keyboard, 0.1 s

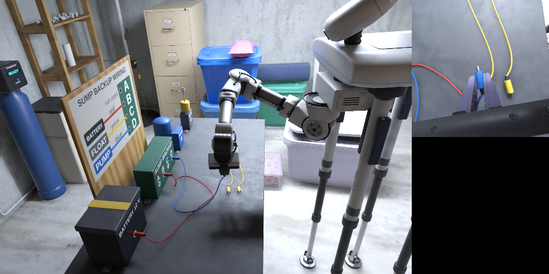R 26 696 899, 2 88 47, 100 0 -4, 12. Base. Camera 776, -3 51 86, 100 7 0

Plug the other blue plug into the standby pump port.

> a7 r1 w21 q5 x12
